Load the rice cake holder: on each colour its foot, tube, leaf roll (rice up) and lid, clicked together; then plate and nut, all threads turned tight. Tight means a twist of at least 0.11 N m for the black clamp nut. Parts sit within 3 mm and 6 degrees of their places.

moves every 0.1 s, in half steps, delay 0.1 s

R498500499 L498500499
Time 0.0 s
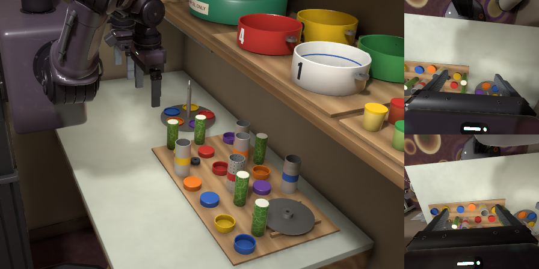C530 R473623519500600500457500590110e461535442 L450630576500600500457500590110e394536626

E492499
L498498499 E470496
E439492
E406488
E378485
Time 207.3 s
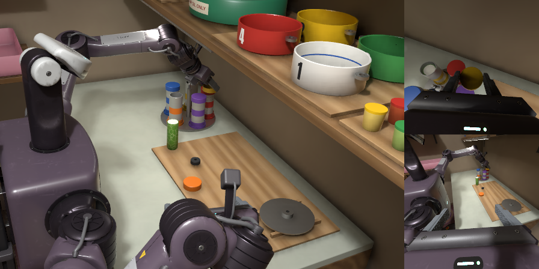C530 R507622411480536591598500522110e455641335 L518664636554571545564500423054e409619582

L441498593501546498500e508516506
L446496574501538498500e529508502
L458502548503526500500
L474508528502514501500
L486512512502506501500
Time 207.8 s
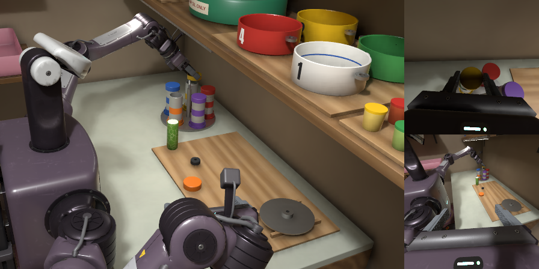C530 R507622411480536591598500522110e456641335 L504664659568570521530500405054e411626584

L496516502
L498510499
hold
hold
hold
hold
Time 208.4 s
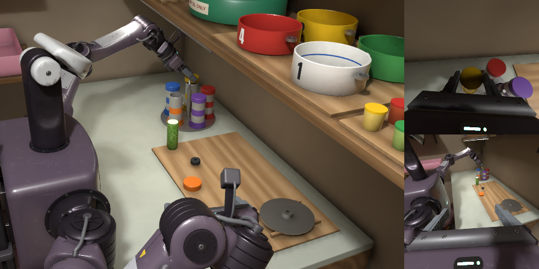C530 R507622411480536591598500522110e456641335 L502667661568571519527500404054e411627584

hold
L499496494
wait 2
L498498499
hold
L498502499
L498506499
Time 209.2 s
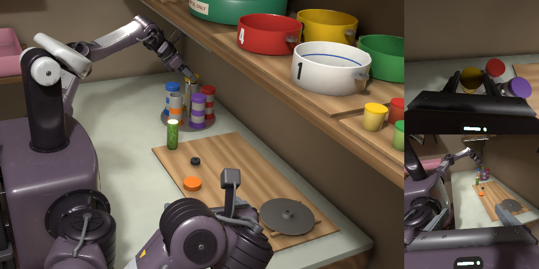C530 R507622411480536591598500522110e456641335 L502667660568571519527500404054e411627584

L498512499
L498518499
L498520499
L498516499
L498512496
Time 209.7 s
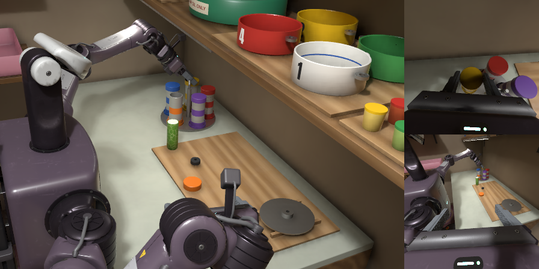C530 R507622411480536591598500522110e456641335 L502671661568571519527500404054e410628585

L498514496
L498520499
L497524500
L497526500
L497526500
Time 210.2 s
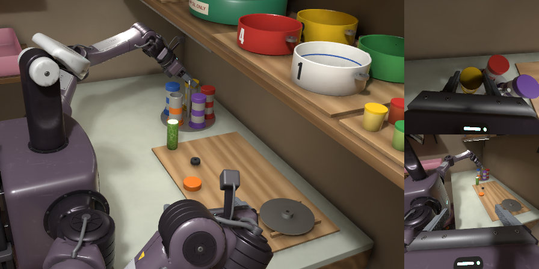C530 R507622411480536591598500522110e456641335 L502673660569569520527501404054e409630585

hold
hold
L497514500496500505500
L497504500496500505511
L497500500
hold
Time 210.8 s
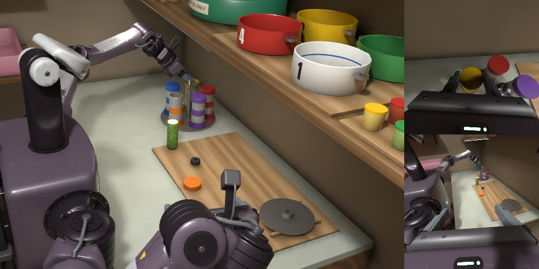C530 R507622411480536591598500522110e456641335 L503673661569570520527500404054e410630585

L497498498
hold
hold
hold
hold
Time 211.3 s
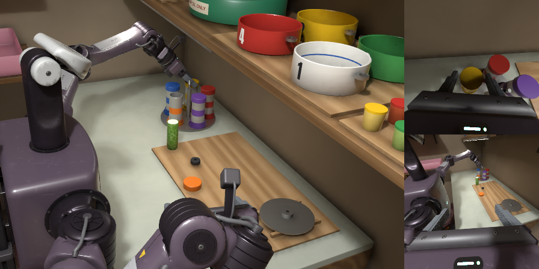C530 R507622411480536591598500522110e456641335 L502673661568571519527500404065e410629585

L500488497
L500474497
L499452494500502500500
L503436487500504500500
L511442466500510500500
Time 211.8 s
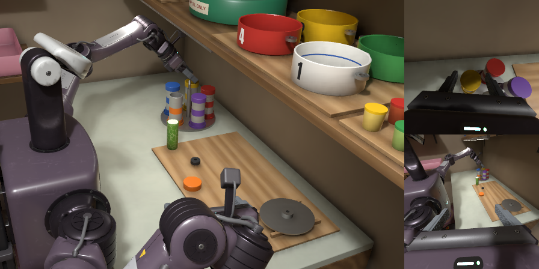C530 R507622411480536591598500522110e456641335 L503666660568571518526500404065e412627584

L521462443500516500500
L532482411500524500500
L537494385500532500500
L535496368500538500500
L532498359500542500500
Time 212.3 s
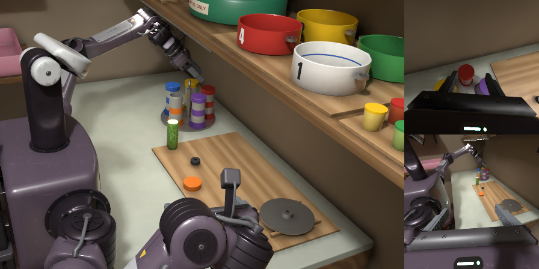C530 R507622411480536591598500522110e456641335 L511659638570571504505500400065e409624584

L529498353498542499500e483498499
L522500353498542499500
L514502353498542499500
L508506355500542500500
L500510354500544500500
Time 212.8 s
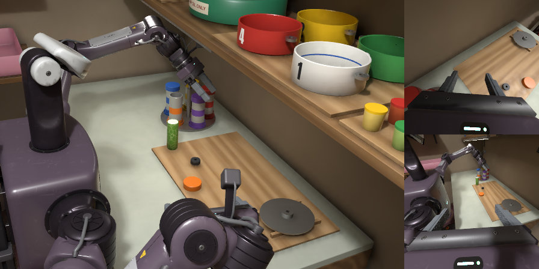C530 R507622411479536591598500522110e456641335 L518659599567571477467500406065e403625584

L496514354498544499500
L489514353497542500500
L480514354497540500500e506498499
L477514359498540499500e506496499
L473514371500538500500e510496500
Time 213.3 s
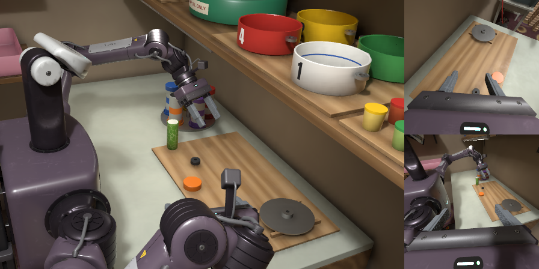C530 R507622411479536591598500522110e456641335 L516663559553571453433500426065e403626584

L475514395500532500500e513496500
L479510421498522499500
L485506453497514500500
L490504480
L496500495500502500500
